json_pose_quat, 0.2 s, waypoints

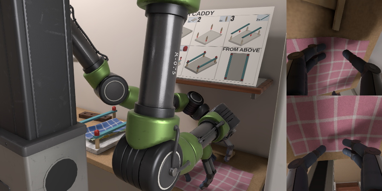R 345 -167 36, 0 -1 -100, 0 -100 1, 36, tips 0 -27 145, 12 26 147, -12 26 147. L 542 -175 36, 0 -27 -96, 0 -96 27, 36, tips 0 27 146, 12 -26 146, -12 -26 146. Base. Camera -335 -455 501, 78 58 -24, 60 -80 1
{"right": {"position": [0.345, -0.167, 0.036], "rotation": [0.005, 1.000, 0.002, 0.001], "gripper": 0.036, "thumb": [0.000, -0.027, 0.145], "index": [0.012, 0.026, 0.147], "middle": [-0.012, 0.026, 0.147]}, "left": {"position": [0.542, -0.175, 0.036], "rotation": [0.138, 0.990, 0.000, -0.002], "gripper": 0.036, "thumb": [0.000, 0.027, 0.146], "index": [0.012, -0.026, 0.146], "middle": [-0.012, -0.026, 0.146]}, "base": [0.000, 0.000, 0.000]}

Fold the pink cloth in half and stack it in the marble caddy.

{"right": {"position": [0.345, -0.169, 0.028], "rotation": [0.002, 1.000, 0.002, 0.001]}, "left": {"position": [0.544, -0.177, 0.029], "rotation": [0.073, 0.997, 0.000, 0.000], "thumb": [0.000, 0.028, 0.145]}}
